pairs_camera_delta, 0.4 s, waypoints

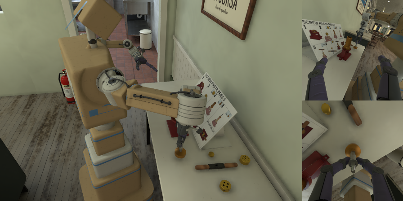R 155 216 988, 0 80 60, -51 52 -68, 10, tips 0 -13 146, 0 14 146. L -26 -213 1330, 44 67 -60, -82 2 -58, 126, tips 0 75 146, 0 -74 147. Base. Camera 886, 0 -80 -60

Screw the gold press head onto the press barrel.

R: position x=+1 y=-82 z=-27 rotation rx=+0.2 ry=-5.2 rz=-3.9 grip=-10 thumb thumb_x=+0 thumb_y=+23 thumb_z=-12 index index_x=+0 index_y=-32 index_z=-18 | L: position x=+0 y=+0 z=+0 rotation rx=+0.0 ry=+0.0 rz=-0.1 | base forward=+0 left=+0 turn_left=+0.0
